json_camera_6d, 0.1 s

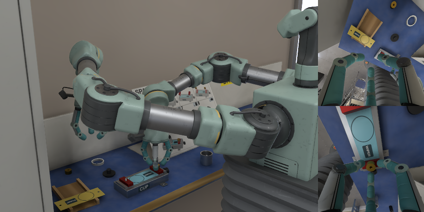R -9 198 1322, 1 95 32, 5 -32 95, 34, tips 0 -25 147, 22 13 146, -21 12 147. L -207 83 1167, 0 95 32, -17 -31 93, 37, tips 0 26 146, 23 -13 146, -23 -13 147. Base. Camera 672, -1 -95 -32
{"right": {"position": [-0.009, 0.198, 1.322], "rotation": [-0.999, -0.007, 0.050, 0.050, -0.322, 0.945], "gripper": 0.034, "thumb": [0.000, -0.025, 0.147], "index": [0.022, 0.013, 0.146], "middle": [-0.021, 0.012, 0.147]}, "left": {"position": [-0.207, 0.083, 1.167], "rotation": [-0.985, 0.060, -0.162, -0.173, -0.315, 0.933], "gripper": 0.037, "thumb": [0.000, 0.026, 0.146], "index": [0.023, -0.013, 0.146], "middle": [-0.023, -0.013, 0.147]}, "base": [0.000, 0.000, 0.000]}

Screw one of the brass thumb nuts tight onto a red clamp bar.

{"right": {"position": [-0.009, 0.198, 1.322], "rotation": [-0.810, 0.193, -0.554, -0.586, -0.255, 0.769], "gripper": 0.034, "thumb": [0.000, -0.025, 0.147], "index": [0.022, 0.013, 0.146], "middle": [-0.021, 0.012, 0.147]}, "left": {"position": [-0.207, 0.083, 1.167], "rotation": [-0.985, 0.059, -0.162, -0.173, -0.314, 0.933], "gripper": 0.038, "thumb": [0.000, 0.027, 0.146], "index": [0.023, -0.013, 0.147], "middle": [-0.023, -0.013, 0.147]}, "base": [0.000, 0.000, 0.000]}
